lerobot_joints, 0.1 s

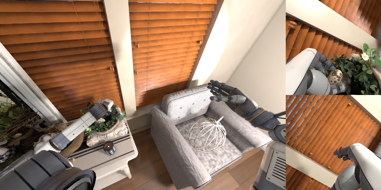R joints 26 17 9 102 82 -64 46, 516 -107 550, 6 100 4, 100 -6 -1, 96, tips 15 -12 123, 21 106 124, 4 106 125, -13 107 122, -28 104 102. L joints -17 50 8 119 9 -68 32, 397 417 282, 6 38 -92, -96 -25 -16, 16, tips 15 -27 124, 16 -69 125, 6 -45 62, -10 -42 56, -22 -41 51. Torso joints 742. Head 24 42. Camera 117 34 798, 68 30 -67, 41 -91 0
{"right_j1.pos": 26.0, "right_j2.pos": 16.8, "right_j3.pos": 8.9, "right_j4.pos": 101.8, "right_j5.pos": 82.3, "right_j6.pos": -63.6, "right_j7.pos": 46.1, "right_grip.pos": 100, "right_thumb_x.pos": 14.9, "right_thumb_y.pos": -12.0, "right_thumb_z.pos": 123.1, "right_index_x.pos": 21.1, "right_index_y.pos": 105.6, "right_index_z.pos": 124.2, "right_middle_x.pos": 3.9, "right_middle_y.pos": 106.3, "right_middle_z.pos": 125.3, "right_ring_x.pos": -12.6, "right_ring_y.pos": 106.7, "right_ring_z.pos": 121.6, "right_little_x.pos": -28.1, "right_little_y.pos": 104.3, "right_little_z.pos": 102.2, "left_j1.pos": -16.9, "left_j2.pos": 49.7, "left_j3.pos": 7.7, "left_j4.pos": 118.8, "left_j5.pos": 9.0, "left_j6.pos": -67.9, "left_j7.pos": 31.7, "left_grip.pos": 16, "left_thumb_x.pos": 14.9, "left_thumb_y.pos": -26.6, "left_thumb_z.pos": 124.3, "left_index_x.pos": 15.8, "left_index_y.pos": -69.4, "left_index_z.pos": 124.9, "left_middle_x.pos": 6.2, "left_middle_y.pos": -45.4, "left_middle_z.pos": 62.4, "left_ring_x.pos": -10.1, "left_ring_y.pos": -42.2, "left_ring_z.pos": 56.1, "left_little_x.pos": -21.9, "left_little_y.pos": -41.4, "left_little_z.pos": 50.7, "t1.pos": 741.9, "pan.pos": 23.9, "tilt.pos": 42.0}

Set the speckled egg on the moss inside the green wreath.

{"right_j1.pos": 26.0, "right_j2.pos": 16.8, "right_j3.pos": 9.0, "right_j4.pos": 101.8, "right_j5.pos": 82.4, "right_j6.pos": -63.6, "right_j7.pos": 46.1, "right_grip.pos": 100, "right_thumb_x.pos": 14.9, "right_thumb_y.pos": -12.0, "right_thumb_z.pos": 123.1, "right_index_x.pos": 21.1, "right_index_y.pos": 105.6, "right_index_z.pos": 124.3, "right_middle_x.pos": 3.9, "right_middle_y.pos": 106.3, "right_middle_z.pos": 125.3, "right_ring_x.pos": -12.6, "right_ring_y.pos": 106.7, "right_ring_z.pos": 121.6, "right_little_x.pos": -28.1, "right_little_y.pos": 104.3, "right_little_z.pos": 102.2, "left_j1.pos": -15.4, "left_j2.pos": 53.0, "left_j3.pos": 8.1, "left_j4.pos": 113.3, "left_j5.pos": 15.6, "left_j6.pos": -62.2, "left_j7.pos": 27.6, "left_grip.pos": 1, "left_thumb_x.pos": 16.0, "left_thumb_y.pos": -39.8, "left_thumb_z.pos": 121.2, "left_index_x.pos": 17.2, "left_index_y.pos": -56.3, "left_index_z.pos": 121.7, "left_middle_x.pos": 6.2, "left_middle_y.pos": -45.4, "left_middle_z.pos": 62.3, "left_ring_x.pos": -10.6, "left_ring_y.pos": -41.7, "left_ring_z.pos": 56.7, "left_little_x.pos": -21.5, "left_little_y.pos": -41.5, "left_little_z.pos": 50.6, "t1.pos": 741.9, "pan.pos": 23.9, "tilt.pos": 42.0}
